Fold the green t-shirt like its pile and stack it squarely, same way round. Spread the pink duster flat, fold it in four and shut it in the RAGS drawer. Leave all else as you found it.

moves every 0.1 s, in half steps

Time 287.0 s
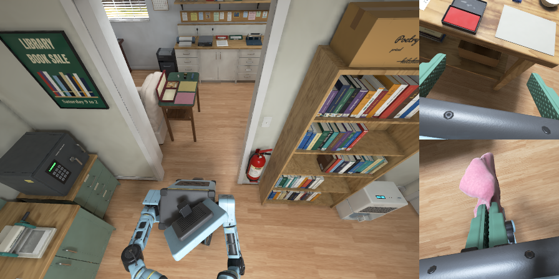C549 R442797235489599494401489509003e390762285 L503807203502566425400500498109e529836275

B512496417
B512495417
B511495417
B511496418
B511496418
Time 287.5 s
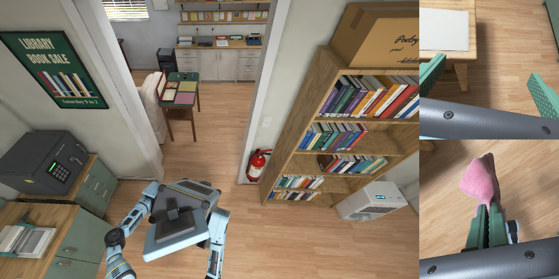C549 R395797242488599498409490540003e362762305 L443807193478566428404500530109e490836253

B511496419
B511496421
B511496425
B510497428
B510497431
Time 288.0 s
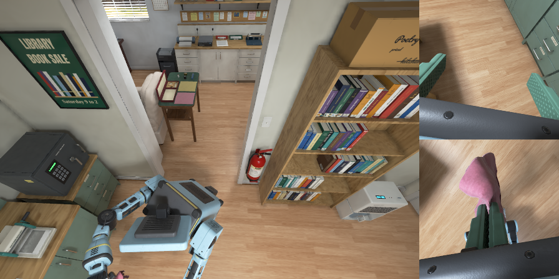C549 R355797262488599502425490565003e342762332 L387807200458566438417500556109e450836244

B509497436
B508497440
B508497445
B507497450
B506498457
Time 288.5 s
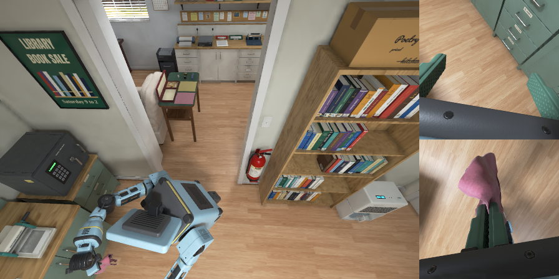C549 R330797283488599504441490580003e333762355 L348807216445566448432500573109e419836245

B505499462
B504499468
B504499475
B503499482
B502499489
